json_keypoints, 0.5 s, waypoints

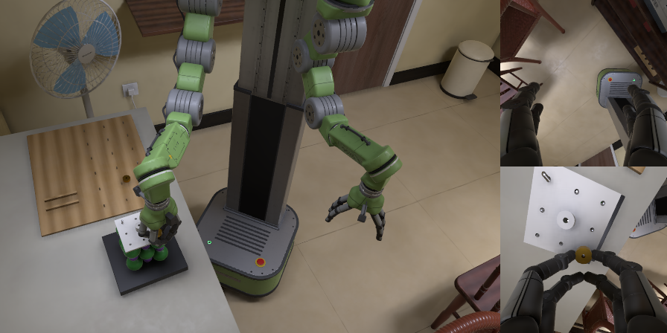R 595 -68 979, 0 0 -100, -94 33 0, 19, tips 19 -17 146, 18 18 147, -18 7 142, -18 -7 142. L 334 411 987, 0 0 -100, 0 -100 0, 126, tips 18 74 147, 18 -74 147, -18 -74 147, -18 74 147. Base. Camera 1144 318 1993, -65 -19 -74, -37 93 8
{"right": {"points": [595.3, -67.0, 1098.5, 613.2, -74.0, 978.5, 576.2, -61.1, 978.6], "thumb": [18.8, -17.4, 146.2], "index": [18.4, 17.8, 146.8], "middle": [-18.4, 7.0, 142.5], "ring": [-18.4, -6.8, 142.5]}, "left": {"points": [334.1, 411.4, 1106.8, 333.8, 338.4, 986.8, 333.9, 484.5, 986.9], "thumb": [18.4, 74.0, 146.6], "index": [18.4, -74.1, 146.5], "middle": [-18.4, -74.1, 146.5], "ring": [-18.4, 74.1, 146.5]}, "base": [0.0, 0.0, 0.000]}

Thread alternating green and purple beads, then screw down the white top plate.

{"right": {"points": [606.6, -82.0, 1098.3, 608.1, -93.9, 978.3, 604.7, -69.3, 978.3], "thumb": [17.8, -8.4, 143.2], "index": [19.4, 2.8, 141.8], "middle": [-18.4, 5.1, 141.5], "ring": [-18.4, -5.0, 141.5]}, "left": {"points": [334.0, 411.0, 1107.0, 333.7, 338.0, 987.0, 333.8, 484.1, 987.0]}, "base": [0.0, 0.2, 0.000]}
